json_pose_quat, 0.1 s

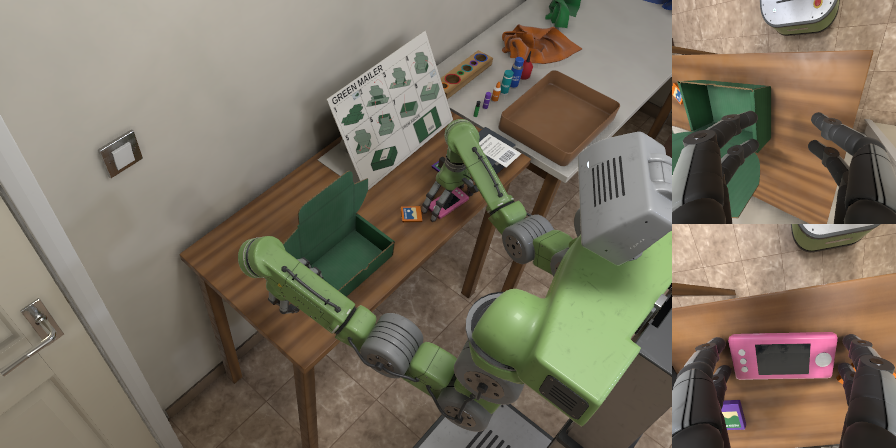R 521 -338 796, 0 0 -100, 13 99 0, 126, tips 18 -74 147, 18 74 146, -18 74 146, -18 -74 146. L 556 207 907, 0 -37 -93, 0 93 -37, 60, tips 18 38 147, 18 -38 147, -18 -38 147, -18 38 147. Base. Camera -48 728 2182, 42 -45 -79, -72 -69 0
{"right": {"position": [0.521, -0.338, 0.796], "rotation": [0.002, -0.064, -0.998, 0.002], "gripper": 0.126, "thumb": [0.018, -0.074, 0.147], "index": [0.018, 0.074, 0.146], "middle": [-0.018, 0.074, 0.146], "ring": [-0.018, -0.074, 0.146]}, "left": {"position": [0.556, 0.207, 0.907], "rotation": [0.002, -0.001, -0.982, 0.188], "gripper": 0.060, "thumb": [0.018, 0.038, 0.147], "index": [0.018, -0.038, 0.147], "middle": [-0.018, -0.038, 0.147], "ring": [-0.018, 0.038, 0.147]}, "base": [0.000, 0.000, 0.000]}

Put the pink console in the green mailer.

{"right": {"gripper": 0.111, "thumb": [0.018, -0.062, 0.147], "index": [0.018, 0.062, 0.146], "middle": [-0.018, 0.061, 0.146], "ring": [-0.018, -0.061, 0.146]}, "left": {"gripper": 0.059}}
